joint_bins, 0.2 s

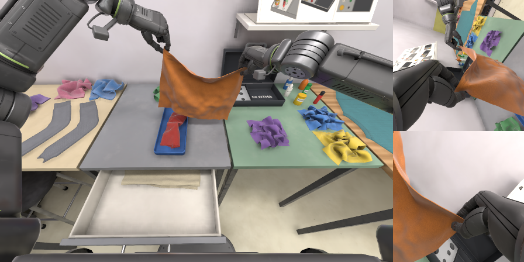R joints 101 57 -86 114 54 -50 50, 590 -152 1046, 46 15 -87, 81 33 49, 0, tips 12 35 103, 15 45 104, 6 38 53, -9 36 47, -18 35 43. L joints 99 38 -66 83 105 -70 -50, 589 98 1113, 48 -11 -87, 0 99 -13, 0, tips 12 -34 103, 15 -44 103, 5 -38 53, -8 -36 47, -18 -35 43. Torso joints 601. Base. Head 0 49. Camera 132 0 1268, 66 0 -75, 0 -100 0

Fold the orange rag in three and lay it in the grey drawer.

138 127 128 128 142 122 101 0 128 128 128 128 128 128 128 128 128 128 128 128 128 128 128 126 133 125 143 119 130 128 0 128 128 128 128 128 128 128 128 128 128 128 128 128 128 128 128 128 128 128 128 128
